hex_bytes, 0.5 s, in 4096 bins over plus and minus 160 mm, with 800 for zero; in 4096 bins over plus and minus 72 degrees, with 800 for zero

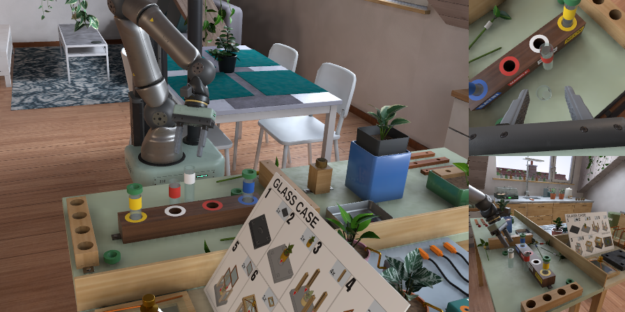R -105 556 1274, -13 86 -50, -97 0 24, 54. Camera 711, 2 41 91, 100 -4 0

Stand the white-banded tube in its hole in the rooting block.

6837A7888800860800818
